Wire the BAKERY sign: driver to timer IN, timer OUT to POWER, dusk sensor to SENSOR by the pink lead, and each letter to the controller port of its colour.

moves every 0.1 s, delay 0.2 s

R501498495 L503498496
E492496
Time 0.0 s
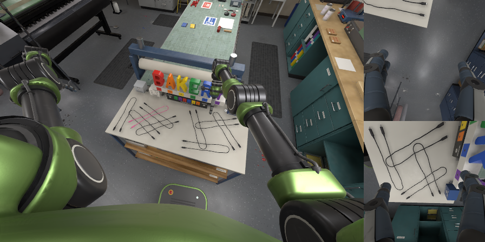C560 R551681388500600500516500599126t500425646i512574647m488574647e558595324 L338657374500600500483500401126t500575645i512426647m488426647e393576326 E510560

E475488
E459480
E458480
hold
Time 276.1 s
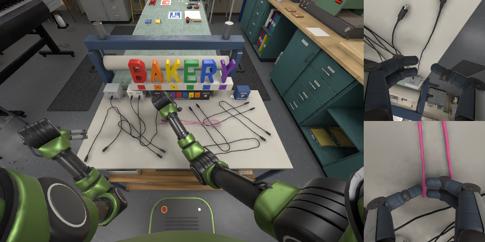C555 R481675377494600502476500403004t500488628i512510630m488510630e528641291 L382649329511587549402519489021t500520630i512482631m488482631e435657259 E500555

hold
Rt500507496i500495497m500494497
Rt500514490i500489494m500488493
Rt500519485i500484491m500483490
Rt500516488i500486492m500485491
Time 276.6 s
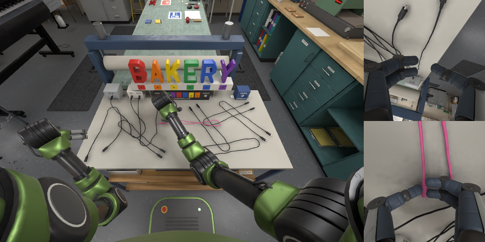C555 R481674377494600502476500403004t500489628i512510629m488509630e528641291 L382649329511587549402519489021t500520630i512482631m488482631e435657259 E500555

Ri500485491m500484490
Rt500516488i500485490m500483489
hold
hold
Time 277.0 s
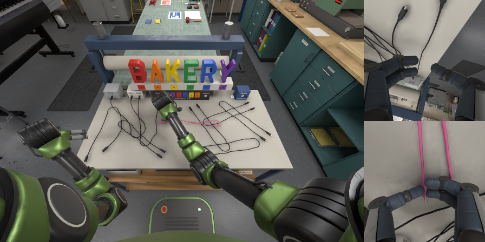C555 R481674377494600502476500403000t500492626i512509630m488509630e528641291 L382649329511587549402519489021t500520630i512482631m488482631e435657259 E500555

R501496499
R501493499
R501488499
R501484499
R502478499
R506472500500502500500
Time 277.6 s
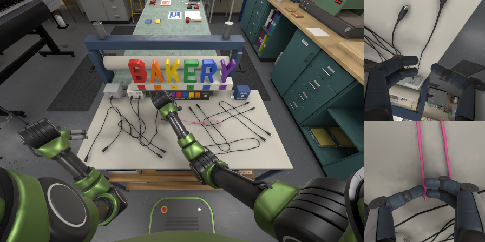C555 R481672377494600502476500403000t500492626i512509630m488509630e528641291 L382649329511587549402519489021t500520630i512482631m488482631e435657259 E500555

R520467501499507500500
R536465502498513500500
R552468503498518500500
R562474504498520500500
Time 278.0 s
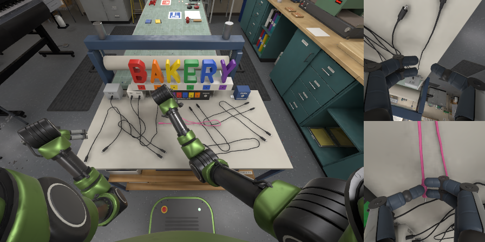C555 R484664378494600502473500404000t500492626i512509630m488509630e527640293 L382649329511587549402519489021t500520630i512482631m488482631e435657259 E500555

R568481504498521500500
R571487504498521500500
R572491505498521500500
R573494505498520500500
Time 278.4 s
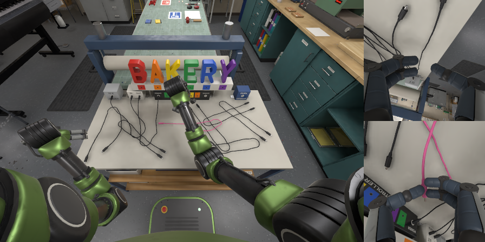C555 R503656379494600501453498412000t500492626i512509630m488509630e532640295 L382649329511587549402519489021t500520630i512482631m488482631e435657259 E500555

R573497505498520500500
R573499505498520500500
R572500506498520500500
R572501506498519500500
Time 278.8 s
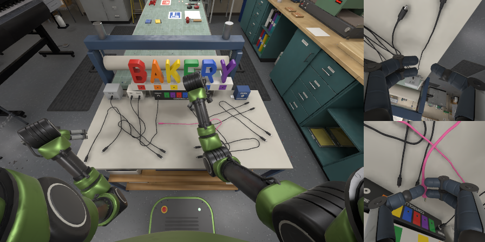C555 R525654381493600500434496425000t500492626i512509630m488509630e541641297 L381649329511587549402519489021t500520630i512482631m488482631e435657259 E500555

R572502507499519499500
R573504507499519499500
R572505507499520499500
R572506508499520500500
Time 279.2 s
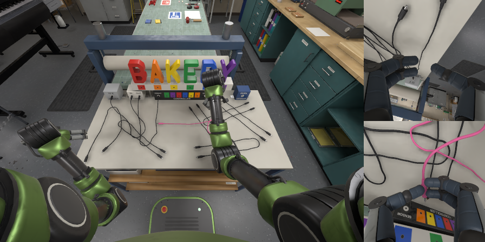C555 R548655384493600500420494440000t500492626i512509630m488509630e549641300 L381649329511587549402519489021t500520630i512482631m488482631e435657259 E500555

R572507508498520500500
R572508509499520500500
R571510510499520499500
R570512512499521499500
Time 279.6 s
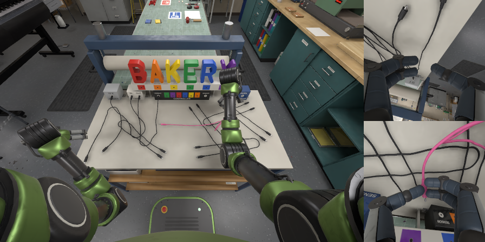C555 R570657387493600499409493459000t500492626i512509630m488509630e558640303 L381649329511587549402519489021t500520630i512482631m488482631e435657259 E500555

R567514514499521499500
R562516515499521500500
R549516515499517500500
R534514515499513500500
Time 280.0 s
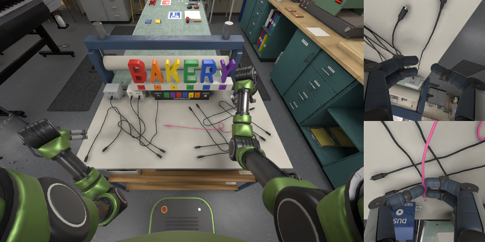C555 R592661391493600499402493481000t500492626i512509630m488509630e567635308 L381649329511587549402519489021t500520630i512482631m488482631e434657259 E500555

R519510510
hold
R503502501501501499500
hold
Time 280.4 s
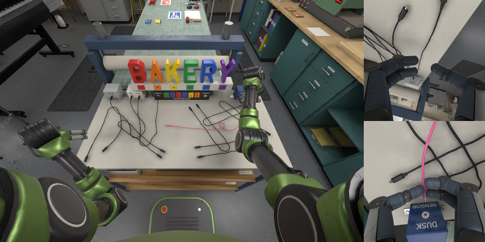C555 R603666396493600498400493495000t500492626i512509630m488509630e573629313 L381649329511587549402519489021t500520630i512482631m488482631e434657259 E500555

hold
hold
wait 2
R499499499
hold
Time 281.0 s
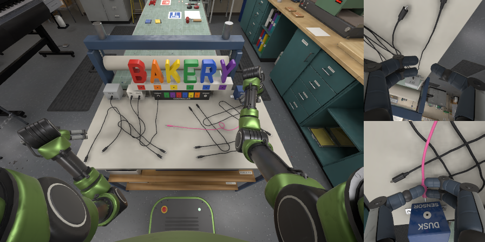C555 R603666396493600499400493495000t500492626i512509630m488509630e573629313 L381649329511587549402519489021t500520630i512482631m488482631e434657259 E500555

hold
R499499507501501500500
R498499515502502500500
R498499522503502500500
R498500523
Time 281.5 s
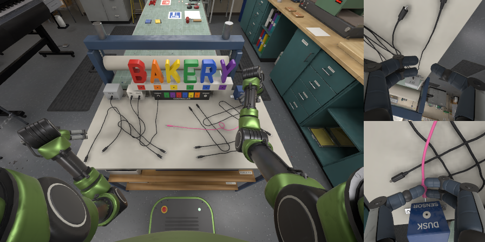C555 R603666397493600500400493496000t500492626i512509630m488509630e573629313 L381649329511587549402519489021t500520630i512482631m488482631e434657259 E500555

R499500519502501500500
R499499515
R500498511
R500499509
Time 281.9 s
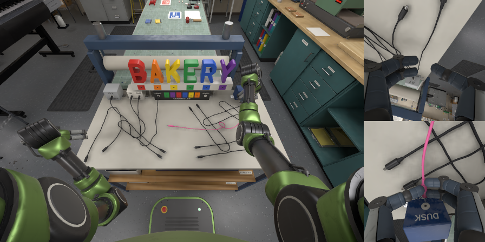C555 R602666404493600502400494497000t500492626i512509630m488509630e573623318 L381649329511587549402519489021t500520630i512482631m488482631e434657259 E500555

R500499508
R499499507
R499497507
R499497508
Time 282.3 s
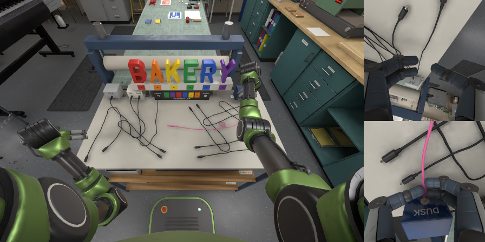C555 R602666408493600502400494497000t500492626i512509630m488509630e573619321 L381649329511587549402519489021t500520630i512482631m488482631e434657259 E500555

R499497510
R499498509
R499497508
hold
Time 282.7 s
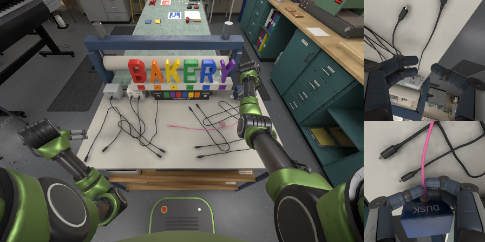C555 R602666410493600502400493497000t500492626i512509630m488509630e573616323 L381649329511587549402519489021t500520630i512482631m488482631e434657259 E500555

hold
hold
hold
hold
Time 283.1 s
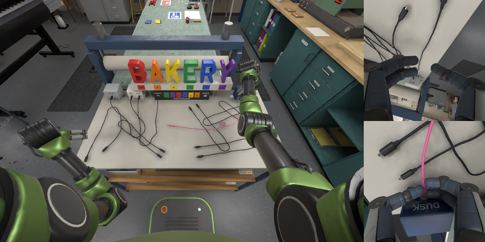C555 R602666411493600502400493498000t500492626i512509630m488509631e573615324 L381649329511587549402519489021t500520630i512482631m488482631e434657259 E500555

hold
R499498501
R499499499t500513491i500488493m500487492
Rt500505498i500496498m500495498
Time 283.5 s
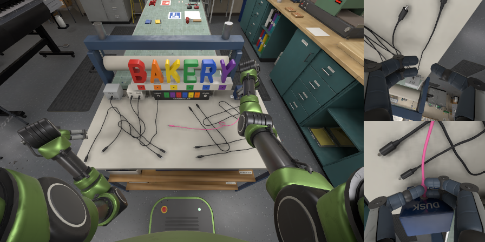C555 R602666411493600502400493498000t500492626i512509630m488509631e573615324 L381649329511587549402519489021t500520630i512482631m488482631e434657259 E500555

Rt500499500i500501500m500501500
R499499499t500498500i500502500m500502500
Rt500496500i500504500m500504500
Rt500496500i500505500m500505500
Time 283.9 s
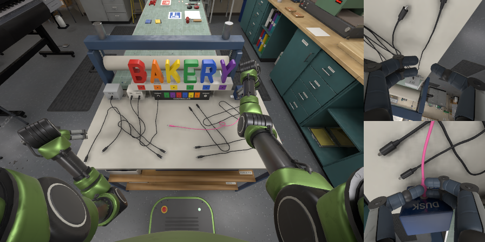C555 R602666411494600503400494497001t500491626i512509630m488509631e573615323 L381649329511587549402519489021t500520630i512482631m488482631e434657259 E500555

R500500498t500493502i500506500m500506500
Rt500492503m500505500
Rt500495503
Rt500499502
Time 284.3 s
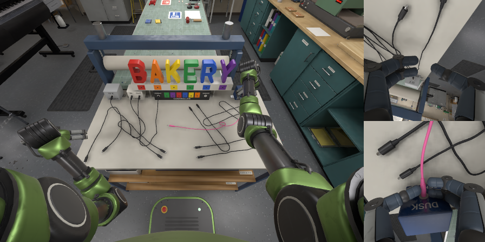C555 R602666410493600503400494497012t500485627i512514630m488515631e573616323 L381649329511587549402519489021t500520630i512482631m488482631e434657259 E500555

hold
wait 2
R500490495
R497481490500499500500t500496500i500505501m500504500
R481477480501491500500t500492500i500508501m500507500
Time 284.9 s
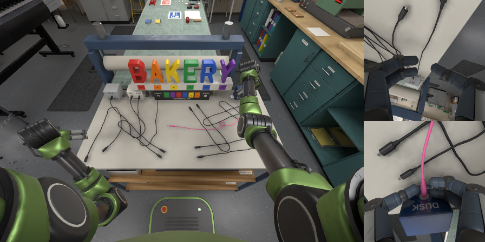C555 R602666410494600503400494497017t500483629i512516630m488517631e573616323 L381649329511587549402519489021t500520630i512482631m488482631e434657259 E500555

R461480472501483500500t500493500
R442487466501477500500
R431492464501474500500
R425496464500474500500
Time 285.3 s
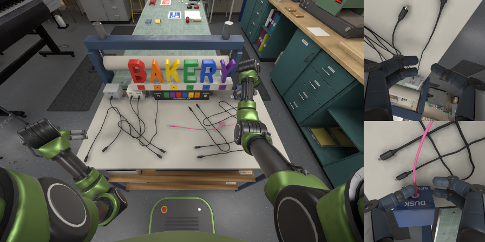C555 R595660404493600503401494487030t500476629i512523631m488523631e571622319 L381649329511587549402519489021t500520630i512482631m488482631e434657259 E500555

R424499465500474500500
R423501466500474500500
R423502467501475501500
R422503468501475501500
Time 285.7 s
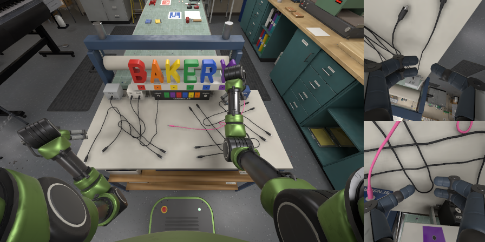C555 R572659393493600502409495460032t500475629i512524631m488524631e561636308 L381649329511587549402519489021t500520630i512482631m488482631e435657259 E500555

R423503468501475501500
R423504468501475500500
R422504468501475500500
R422505469501475500500
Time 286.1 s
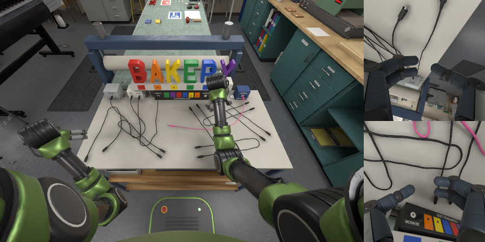C555 R551659385493600501421495439032t500475629i512524631m488524631e552643297 L381649329511587549402519489021t500520630i512482631m488482631e435657259 E500555

R422505469501475500500
R423507470501474500500
R423507470502474500500
R424508470502473500500
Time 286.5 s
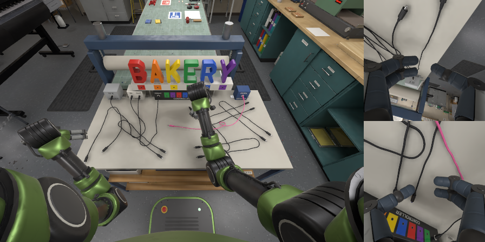C555 R523661374493600501443497418032t500475629i512524631m488524631e544647289 L381649329511587549402519489021t500520630i512482631m488482631e435657259 E500555

R426509471502473500500
R437510475502476500500
R451510480501480500500
R471507487501487500500
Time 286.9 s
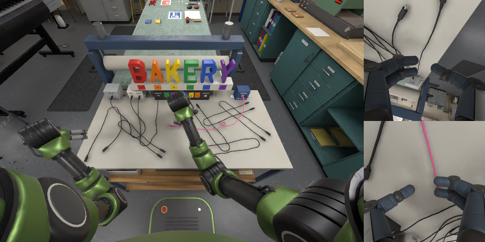C555 R499664365494600501470499405032t500475629i512524631m488524631e538649283 L381649329511587549402519489021t500520630i512482631m488482631e435657259 E500555

hold
R496501497500497501500
hold
hold
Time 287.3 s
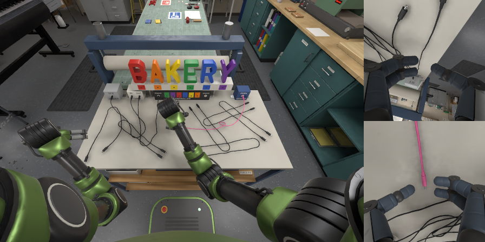C555 R489666361495600501484500401032t500475629i512524631m488524631e535649280 L382649329511587549402519489021t500520630i512482631m488482631e435657259 E500555

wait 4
R502499499
hold
hold
hold
L501498499
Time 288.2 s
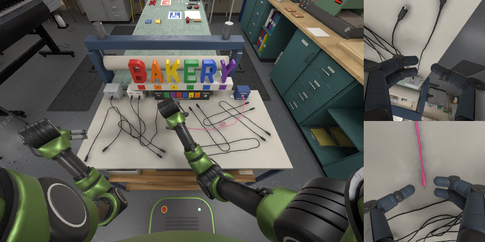C555 R489666361494600501484500401032t500475629i512524631m488524631e535649280 L382649329511587549402519489021t500520630i512482631m488482631e435657259 E500555

R501495500e500495500 L501494499e499495501
R501487500e500487500 L501486499e499487501
R501480500e500480500 L501479499e500480500
R501478499e500478500 L501478499e500478500
R501484499e500484500 L501484499e500484500
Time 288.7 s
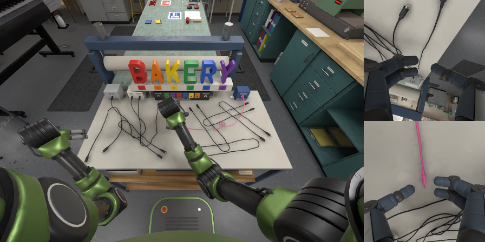C555 R489666361494600501484500401032t500475629i512524631m488524631e535650280 L382648329511587549402519489021t500520630i512482631m488482631e435658259 E500555

hold
hold
hold
R501508499t500502500i500498500m500498500
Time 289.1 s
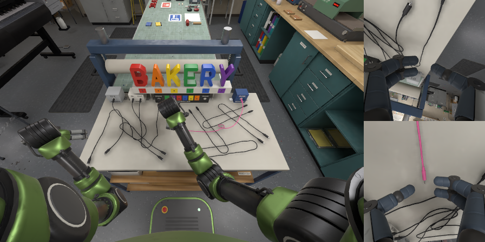C555 R489667361494600501484500401032t500475629i512524631m488524631e535649280 L381649329511587549402519489021t500520630i512482631m488482631e435657259 E500555

R501518499t500505500i500494500m500495500
R501528499m500495500
R501531499t500501499i500499499m500499499
R501529499501501500500t500505498i500496498m500496498
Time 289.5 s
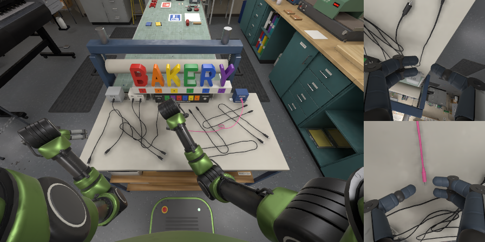C555 R489670361494600500484499401026t500478629i512521631m488521631e535650279 L382649329511587549402519489021t500520630i512482631m488482631e435657259 E500555

R501525499t500502499i500498499m500498499
R501518499t500506498i500495499m500495499
R501513499t500508496i500493497m500494498
R501509498t500499502i500501501m500501501
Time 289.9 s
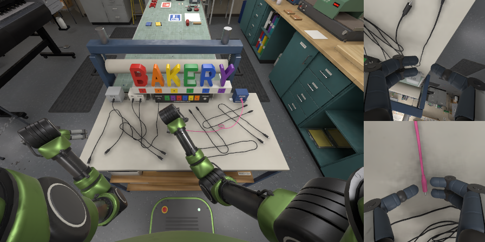C555 R489679361494600501484500401019t500482628i512517630m488518630e537651277 L382649329511587549402519489021t500520630i512482631m488482631e435657259 E500555

R501507498
R501506498
R501505498t500496502
Rt500496502i500502501
